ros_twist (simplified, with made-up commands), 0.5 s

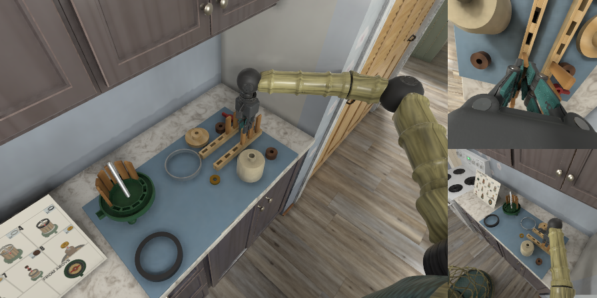R 774 -426 144, -1 -1 -100, 100 -3 -1, 9. Base. Camera 336 187 923, 42 -46 -78, -74 -68 0

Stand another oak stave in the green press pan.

twist: {linear: {x: 0.005, y: 0.049, z: 0.109}, angular: {x: 0.00, y: 0.00, z: -0.10}}
gripper: {position: 0.000}
cmd_vel: {linear: {x: 0.000, y: 0.000}, angular: {z: 0.000}}
